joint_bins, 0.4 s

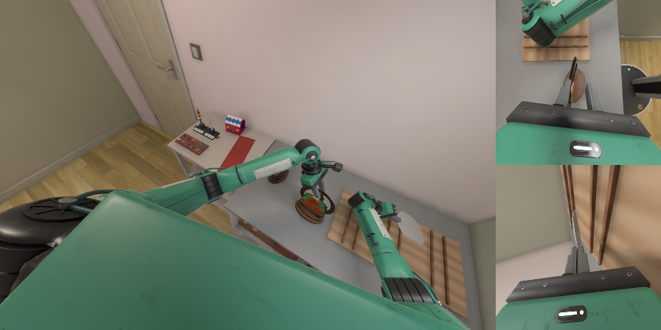R joints 25 20 -27 55 -40 -89 18, 603 -524 70, 6 -94 -34, -2 34 -94, 1. L joints 41 4 -54 85 -120 84 -56, 522 -135 221, -15 -51 -85, -92 38 -8, 29. Torso joints 826. Base. Camera 119 29 829, 56 21 -80, 35 -94 0

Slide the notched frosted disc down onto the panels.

127 128 128 130 128 127 128 1 129 132 131 137 129 127 130 66 128 128 128 128
